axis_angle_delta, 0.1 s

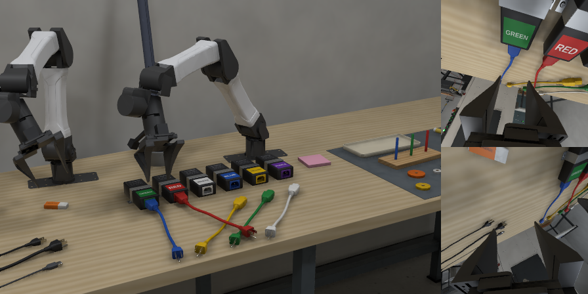R 332 -342 122, 47 36 -80, -18 93 32, 75. L 360 -81 96, 55 2 -83, -16 98 -8, 52. Camera 1884 -395 719, -90 29 -33, 31 95 -1

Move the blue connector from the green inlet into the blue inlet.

left position: 0.1 -1.4 -2.3; rotation: 0.96 0.21 -0.17 1.5
